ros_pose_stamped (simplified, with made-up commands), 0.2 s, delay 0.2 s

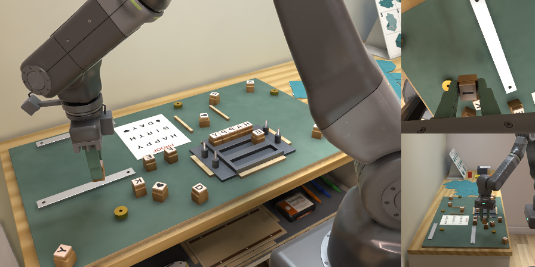R 458 320 106, 0 1 -100, 95 -32 0, 26. Base. Camera -143 423 528, 74 -42 -52, -51 -86 -3
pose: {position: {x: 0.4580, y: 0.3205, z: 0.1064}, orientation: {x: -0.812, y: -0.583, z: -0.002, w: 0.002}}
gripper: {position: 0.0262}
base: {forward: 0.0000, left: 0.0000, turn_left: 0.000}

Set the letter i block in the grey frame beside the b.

pose: {position: {x: 0.4584, y: 0.2188, z: 0.1072}, orientation: {x: -0.783, y: -0.623, z: 0.001, w: 0.000}}
gripper: {position: 0.0000}
